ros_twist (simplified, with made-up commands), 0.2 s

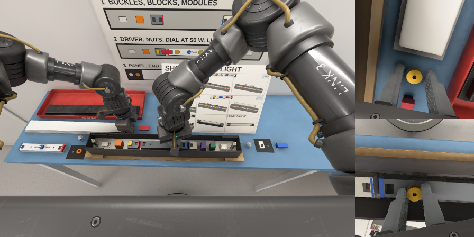R 370 12 926, 0 0 -100, -26 97 0, 21. L 472 216 863, -1 0 -100, 100 -2 -1, 31. Base. Head 0 57. Camera 120 0 1495, 54 0 -84, 0 -100 0

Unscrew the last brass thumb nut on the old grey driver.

right_twist: {linear: {x: 0.000, y: 0.000, z: 0.000}, angular: {x: 0.00, y: 0.00, z: -0.11}}
right_gripper: {position: 0.036}
left_twist: {linear: {x: 0.000, y: 0.000, z: 0.000}, angular: {x: 0.00, y: 0.00, z: 0.00}}
left_gripper: {position: 0.031}
cmd_vel: {linear: {x: 0.000, y: 0.000}, angular: {z: 0.00}}
head: {pan: 0.00, tilt: 0.00}
